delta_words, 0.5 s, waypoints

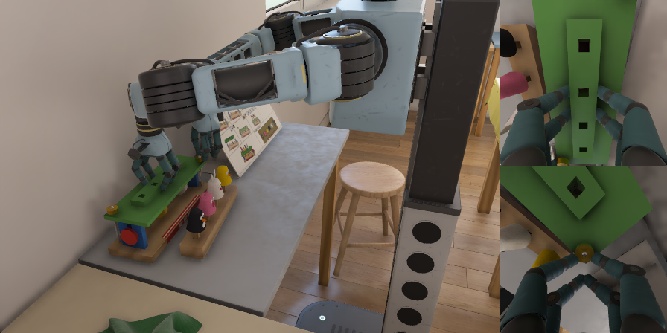R -133 513 1037, 0 100 0, -49 0 87, 14, tips 17 -13 128, 19 17 130, -19 6 130, -19 -3 130. L -244 512 896, 0 100 0, -95 0 31, 29, tips 19 22 130, 19 -22 130, -19 -22 130, -19 22 131. Base. Camera 631, -1 47 88, 100 3 0

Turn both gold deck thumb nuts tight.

R left 2 near 2 tipaway 0 open 25t501486502i500512501m500517501r500480501 L right 2 down 10 cw 1 close 15t500465480i499548464m500548464r499452464 B500500500
